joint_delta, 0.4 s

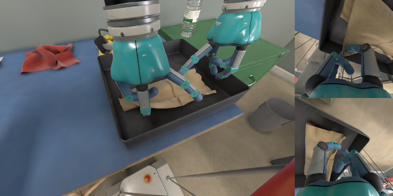R joints 46 71 -63 133 82 -87 -89, 263 -285 72, -23 0 -97, -91 36 21, 7, tips 0 -18 119, -17 0 79, 0 3 120, -98 0 107. L joints 69 2 -73 92 -102 93 79, 252 -83 72, -23 0 -97, 91 -36 -21, 7, tips 0 18 119, -17 0 79, 0 -3 120, -97 0 107. Torso joints 467. Base. Head -26 52. Camera 144 -33 254, 56 -27 -78, -44 -90 0

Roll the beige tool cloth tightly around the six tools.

R505508509509509500508499t500500500i500500500m500500500r500500500 L501500512506495513494499i500500500m500501500r499500499 B500500500
